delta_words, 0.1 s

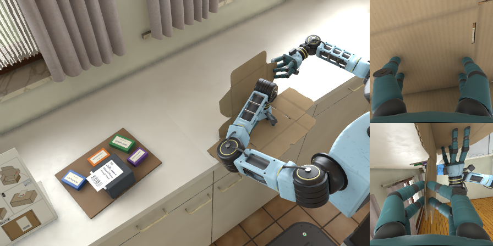R 339 970 1098, -80 21 -56, 54 -16 -83, 1, tips 18 -17 129, 19 0 126, -19 1 126, -19 -16 129. L 256 1105 916, -1 100 1, -88 0 -47, 112, tips 19 67 131, 19 -67 131, -19 -66 131, -19 67 131. Base. Camera 1119, -4 76 65, 100 5 0

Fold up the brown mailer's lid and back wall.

R right 14 down 5 away 34 tipnear 4 cw 8 tipright 3 close 1t500505499i500496498m500496499r500510498 L left 1 down 8 tipaway 0 close 10t500496502i500504501m500503501r500496502 B500500500
